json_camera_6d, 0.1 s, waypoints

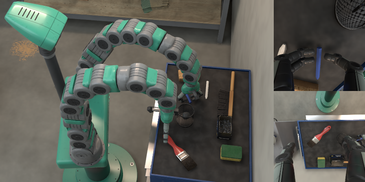R 131 152 1700, 5 58 81, 12 -81 57, 126, tips 0 -75 146, 12 74 147, -12 74 147. L 272 46 2030, 5 58 81, -95 27 -14, 20, tips 0 19 128, 12 -18 130, -12 -18 130. Camera 2661, -5 -58 -81
{"right": {"position": [0.131, 0.152, 1.700], "rotation": [-0.991, -0.068, 0.114, 0.121, -0.812, 0.572], "gripper": 0.126, "thumb": [0.000, -0.075, 0.146], "index": [0.012, 0.074, 0.147], "middle": [-0.012, 0.074, 0.147]}, "left": {"position": [0.272, 0.046, 2.030], "rotation": [0.303, 0.767, -0.565, -0.952, 0.273, -0.139], "gripper": 0.020, "thumb": [0.000, 0.019, 0.128], "index": [0.012, -0.018, 0.130], "middle": [-0.012, -0.018, 0.130]}}

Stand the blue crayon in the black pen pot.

{"right": {"position": [0.131, 0.152, 1.700], "rotation": [-0.991, -0.068, 0.114, 0.121, -0.811, 0.572], "gripper": 0.126, "thumb": [0.000, -0.075, 0.146], "index": [0.012, 0.074, 0.147], "middle": [-0.012, 0.074, 0.147]}, "left": {"position": [0.273, 0.051, 2.037], "rotation": [0.306, 0.763, -0.569, -0.950, 0.280, -0.136], "gripper": 0.019, "thumb": [0.000, 0.019, 0.129], "index": [0.012, -0.018, 0.129], "middle": [-0.012, -0.018, 0.129]}}
